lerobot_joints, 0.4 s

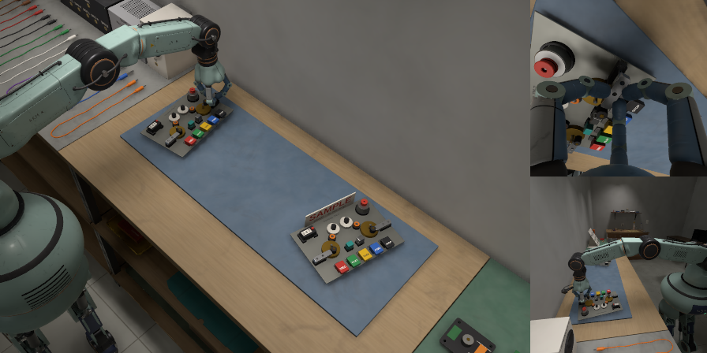R joints 91 73 35 2 70 79, -45 -717 908, -6 -3 -100, -99 -15 6, 13, tips 0 -19 132, 11 7 132, -10 7 132. Torso joints 310. Base. Camera -1030 117 2085, 43 -47 -77, -73 -69 2
{"j1.pos": 91.5, "j2.pos": 73.5, "j3.pos": 34.6, "j4.pos": 1.9, "j5.pos": 70.3, "j6.pos": 79.4, "grip.pos": 9, "thumb_x.pos": 0.0, "thumb_y.pos": -19.2, "thumb_z.pos": 132.1, "index_x.pos": 11.2, "index_y.pos": 6.8, "index_z.pos": 132.2, "middle_x.pos": -9.7, "middle_y.pos": 6.6, "middle_z.pos": 132.1, "t1.pos": 310.1, "forward.pos": 0.0, "left.pos": 0.0, "turn_left.pos": 0.0}

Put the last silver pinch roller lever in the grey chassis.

{"j1.pos": 91.4, "j2.pos": 74.1, "j3.pos": 34.4, "j4.pos": 1.9, "j5.pos": 69.9, "j6.pos": 80.0, "grip.pos": 0, "thumb_x.pos": 0.0, "thumb_y.pos": -14.5, "thumb_z.pos": 129.4, "index_x.pos": 11.8, "index_y.pos": 3.8, "index_z.pos": 131.6, "middle_x.pos": -9.4, "middle_y.pos": 2.8, "middle_z.pos": 130.8, "t1.pos": 310.1, "forward.pos": 0.0, "left.pos": 0.0, "turn_left.pos": 0.0}
